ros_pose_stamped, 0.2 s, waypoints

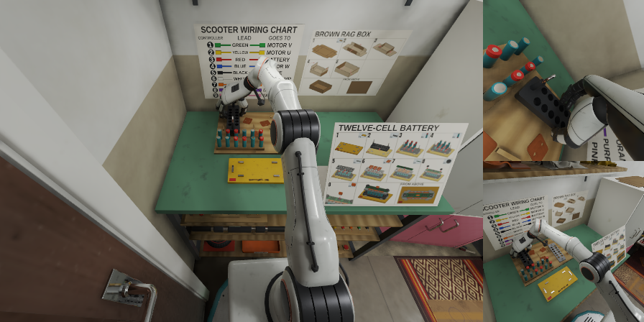R 851 151 62, 34 -1 -94, 4 100 0, 58, tips 22 26 176, 34 105 178, 9 106 177, -14 58 83, -30 58 76. Base. Camera 21 153 635, 66 -4 -75, -5 -100 0
pose: {position: {x: 0.8505, y: 0.1511, z: 0.0618}, orientation: {x: 0.018, y: 0.984, z: -0.003, w: 0.175}}
gripper: {position: 0.0578}
thumb: {thumb_x: 0.0218, thumb_y: 0.0265, thumb_z: 0.1763}
index: {index_x: 0.0339, index_y: 0.1055, index_z: 0.1782}
middle: {middle_x: 0.0088, middle_y: 0.1057, middle_z: 0.1772}
ring: {ring_x: -0.0138, ring_y: 0.0578, ring_z: 0.0835}
little: {little_x: -0.0305, little_y: 0.0582, little_z: 0.0755}
base: {forward: 0.0000, left: 0.0000, turn_left: 0.000}

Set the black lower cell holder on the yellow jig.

pose: {position: {x: 0.8449, y: 0.1495, z: 0.1050}, orientation: {x: 0.030, y: 0.985, z: -0.005, w: 0.173}}
gripper: {position: 0.0433}
thumb: {thumb_x: 0.0239, thumb_y: 0.0582, thumb_z: 0.1692}
index: {index_x: 0.0323, index_y: 0.0876, index_z: 0.1743}
middle: {middle_x: 0.0084, middle_y: 0.0911, middle_z: 0.1732}
ring: {ring_x: -0.0138, ring_y: 0.0587, ring_z: 0.0809}
little: {little_x: -0.0301, little_y: 0.0589, little_z: 0.0737}
base: {forward: 0.0001, left: 0.0002, turn_left: 0.000}
